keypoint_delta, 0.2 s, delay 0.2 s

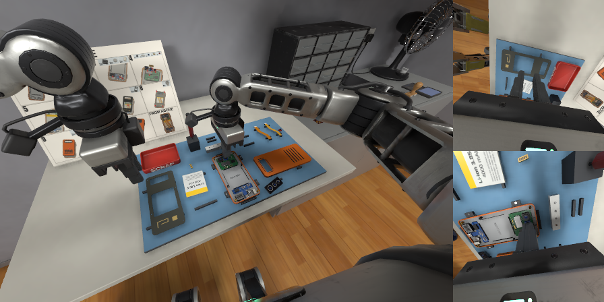R -1 369 331, 0 100 0, -41 0 91, 0. L -183 271 191, 0 100 0, -40 0 92, 19. Base. Head -15 47. Camera 410, 0 74 68, 100 0 0

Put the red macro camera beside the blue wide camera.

R553478536505500490494500509 L500500500 B500500500 E499500
